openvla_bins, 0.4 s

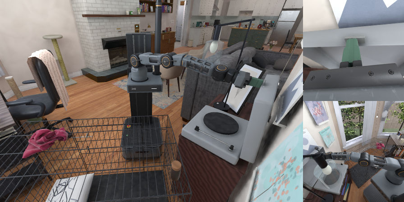R 537 -89 693, 84 35 -41, -54 44 -72, 0. Camera 690, 1 -85 -53

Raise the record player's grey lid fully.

130 127 129 126 127 123 109
